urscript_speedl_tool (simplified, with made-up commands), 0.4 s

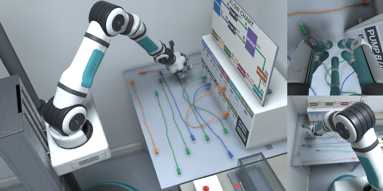R 97 1074 1207, 46 78 43, 55 13 -83, 28, tips 0 -22 146, 21 -7 147, 13 18 147, -13 18 146, -21 -7 146. Camera 1170, -7 72 69, 99 10 0

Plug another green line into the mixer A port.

speedl(in_tool([-0.019, -0.066, 0.013, 0.26, -0.36, -0.57]), a=5)
rq_move(237)
set_thumb([0.000, 0.013, -0.005])
set_index([-0.020, 0.006, -0.010])
set_middle([-0.012, -0.017, -0.010])
set_ring([0.010, -0.015, -0.009])
set_little([0.017, 0.007, -0.009])
